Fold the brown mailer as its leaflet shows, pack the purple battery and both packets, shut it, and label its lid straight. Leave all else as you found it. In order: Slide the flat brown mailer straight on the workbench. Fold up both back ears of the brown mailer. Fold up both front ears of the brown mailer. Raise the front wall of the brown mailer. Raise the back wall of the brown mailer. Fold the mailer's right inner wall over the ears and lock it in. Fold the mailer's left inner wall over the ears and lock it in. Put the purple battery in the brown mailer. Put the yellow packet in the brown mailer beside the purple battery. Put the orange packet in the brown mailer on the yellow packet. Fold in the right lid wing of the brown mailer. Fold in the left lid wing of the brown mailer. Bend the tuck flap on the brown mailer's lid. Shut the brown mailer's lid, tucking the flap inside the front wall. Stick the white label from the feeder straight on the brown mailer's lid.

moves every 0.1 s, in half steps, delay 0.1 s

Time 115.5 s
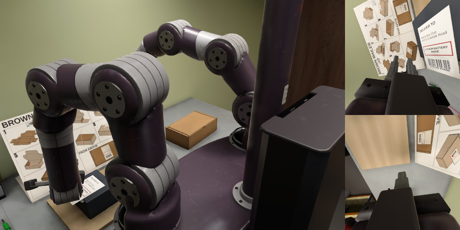C527 R455633476500600501426500567000e501535445 L411629417467538586483588455024e445541360

L500494462514530499500
L502494460512532497500
L502496462513532495500
L502498464513534493500
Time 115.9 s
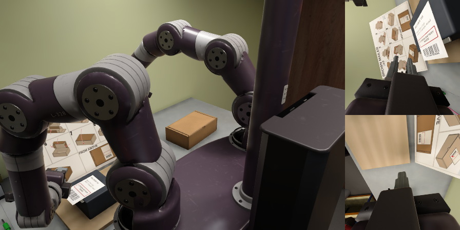C527 R455633476500600501426500567000e501535445 L410628408488530595476592468024e436545350

L503502468513534491500
L505508470513534489500
L505510472511536487500
L505510474509538487500
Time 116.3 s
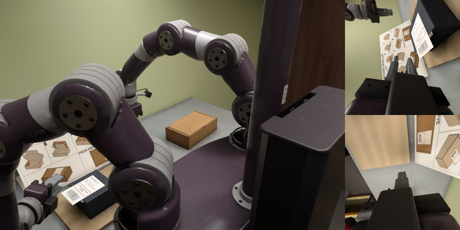C527 R455633476500600501426500567000e501535445 L410630402515521597477596483024e427555344

L504510478507538487500
L504512484508538485500
L505512492506538482500
L504514498504538482500
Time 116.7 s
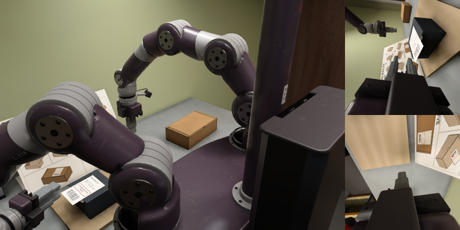C527 R455633476500600501426500567000e501535445 L410633398544512589485599494024e419567345

L504514500502540482500
L504514500502540482500
L502510500501530486500
L504504502501514492500
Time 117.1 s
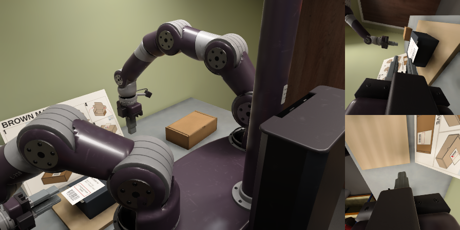C527 R455633476500600501426500567000e501535445 L410636398568504573497600497024e414581350

L504498500
hold
hold
hold
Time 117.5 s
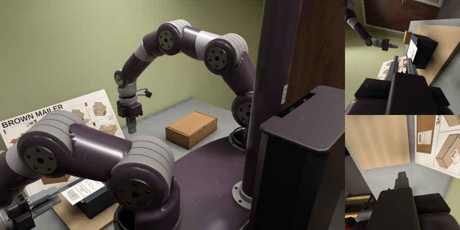C527 R455633476500600501426500567000e501535445 L411636398569503573498600498024e414582351

hold
L504498502
hold
hold
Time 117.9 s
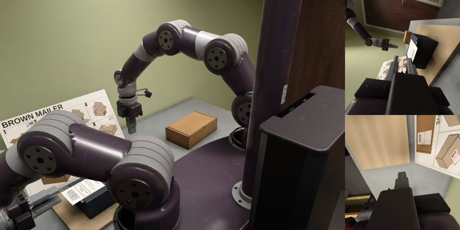C527 R455633476500600501426500567000e501535445 L411636398569503573498600498024e414582351

hold
L502520502
L506540505500502500500
L515542516
L524530525
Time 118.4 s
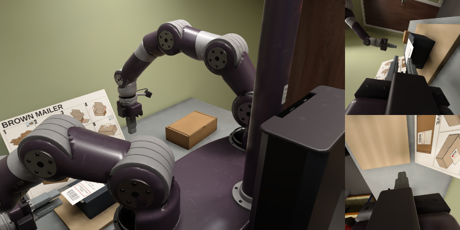C527 R455633476500600501426500567000e501535445 L411642399569503572498600498024e414588352

L528514525500500502500
L526502521
L515498512
hold
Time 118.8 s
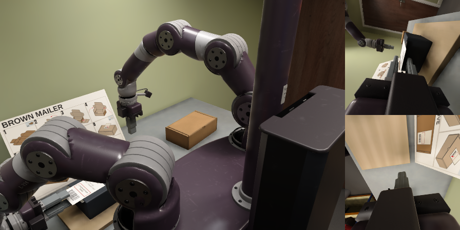C527 R455633476500600501426500567000e501535445 L416645404570503572497600498024e416588355

L502498500
L502498500500500500476
hold
hold
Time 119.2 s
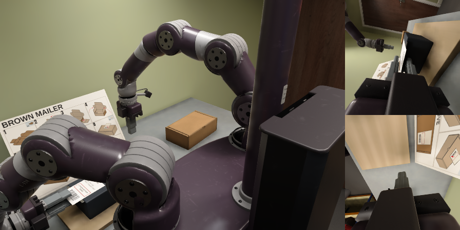C527 R455633476500600501426500567000e501535445 L416645404569503572497600498000e416588355

hold
hold
hold
L500478496
L497456494
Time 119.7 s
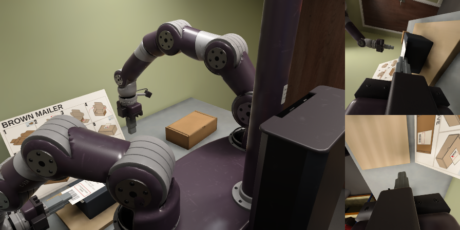C527 R455633476500600501426500567000e501535445 L416645404569503572497600498000e416587355

L493444491
L495448491
L497456494
L498466496
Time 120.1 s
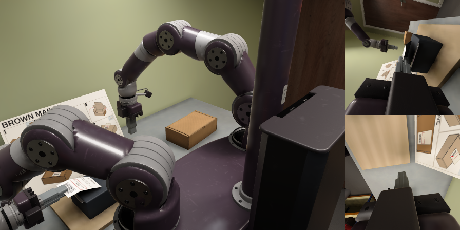C527 R455633476500600501426500567000e501535445 L414634403569504572497600498000e415577354

L500480498500502500500
L502492498
hold
hold
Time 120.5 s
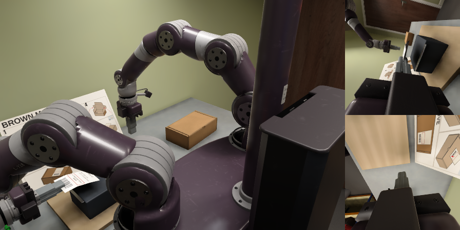C527 R455633476500600501426500567000e501535445 L414631402570504571497600497000e415575354

B499497500
B497488501
B494475501
B492462501
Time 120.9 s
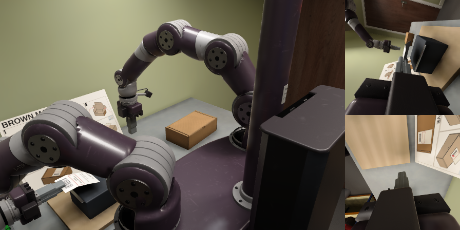C527 R456633477501600501425500567000e506534447 L416632403570503572498600498000e420575356

B489452502
B487444502
B486440502
B486438503
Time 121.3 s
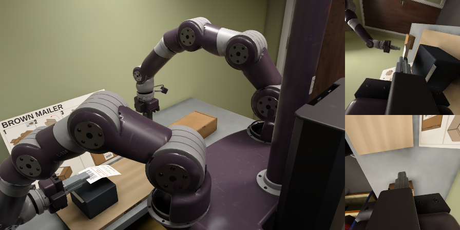C527 R476633489500600501425500566000e526534459 L436631414570504572497600497000e440575368

B487440503
B488445502
B489453501
B491463501
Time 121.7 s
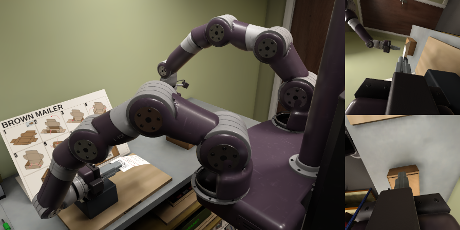C527 R497633501500600501425500566000e546535471 L457631427569504572497600497000e461576379

B495475501
B498488501
hold
hold
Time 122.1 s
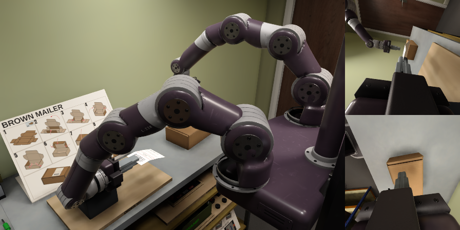C527 R505633506500600500424500566000e551535475 L465631431569504573497600497000e466576383

hold
hold
hold
hold
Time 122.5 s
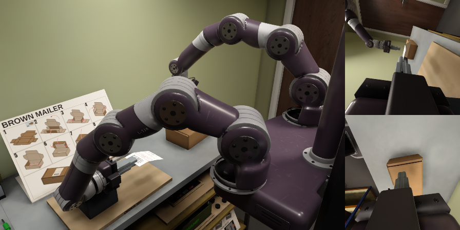C527 R504633505500600501424500565000e551535475 L464631431569503573498600498000e466575382

hold
hold
R512498523502500502500 L521498528500484500500
R525498551 L542496559500468500500
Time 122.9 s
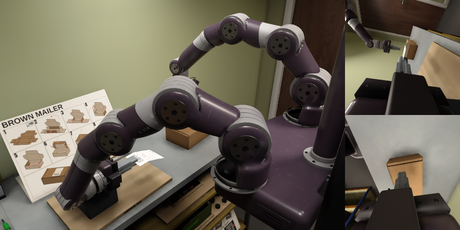C527 R504633506500600501424500565000e552535475 L464631431568503573497600498000e467574383

R533498572504500504500 L556496580500460500500
R536498582505500507500 L561498589500454500500
R535500586506500505500 L563498591498450500500
R536498584506500505500 L563498589498450500500
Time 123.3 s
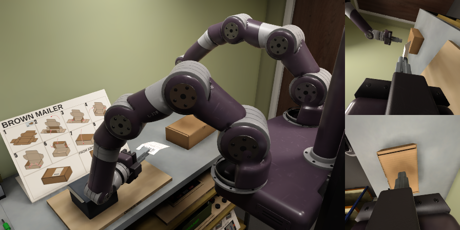C527 R510633522497600503425495565000e556537484 L476631449542503591499600498000e476564391

R533498576508500505500 L562500587498450500500
R528498565 L562502587498450500500
R521498550504500502500 L563502589498450502500
R514498536504500502500 L563502589498450502500
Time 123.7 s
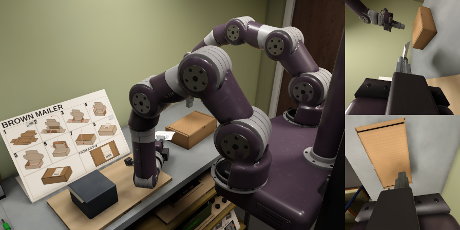C527 R516633537494600506425491565000e560540490 L488631469508503600500600497000e493561409

R510498517 L562500587500450502500
L562500585500450502500
L562498587500450502500
L564498587502450500500
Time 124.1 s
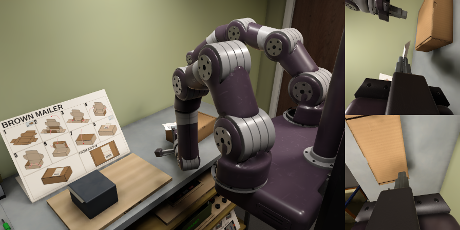C527 R517633541493599508425490565000e561540491 L501631488472504596500600496000e523561428

L564500587502450500500
L566502587500448500500
L568508585500448498500
L572516580498454498500
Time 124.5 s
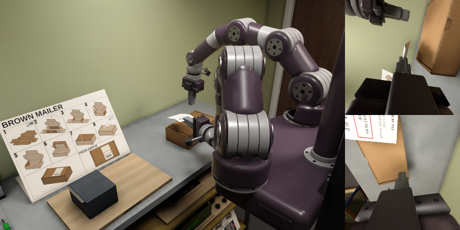C527 R518633541493599508425490565000e561540491 L514631507439502579501600498000e548569437

R498498498 L569522571498468498500
L562522561498484498500
L546516545
L531510531
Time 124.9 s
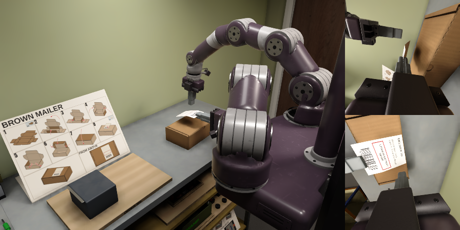C527 R517633541493599508425490565000e560540491 L527636522424503565502600498000e559583441

R500498496 L516504516
L508500505
hold
hold
